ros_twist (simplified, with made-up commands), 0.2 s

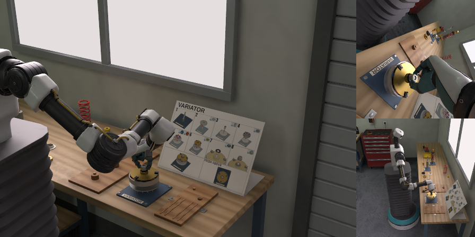R 372 -371 118, 31 3 -95, -9 100 0, 9, tips 15 29 124, 16 64 126, 6 43 74, -10 40 66, -21 39 60. Base. Camera -1043 -1230 1028, 82 41 -40, 45 -89 0

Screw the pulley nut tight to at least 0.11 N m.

twist: {linear: {x: -0.002, y: 0.001, z: -0.001}, angular: {x: -0.03, y: 0.06, z: -1.56}}
gripper: {position: 0.007}
thumb: {thumb_x: 0.000, thumb_y: -0.001, thumb_z: 0.000}
index: {index_x: -0.001, index_y: -0.009, index_z: -0.002}
middle: {middle_x: 0.000, middle_y: 0.000, middle_z: 0.000}
ring: {ring_x: 0.000, ring_y: 0.000, ring_z: 0.000}
little: {little_x: 0.000, little_y: 0.000, little_z: 0.000}
cmd_vel: {linear: {x: 0.000, y: 0.000}, angular: {z: 0.00}}
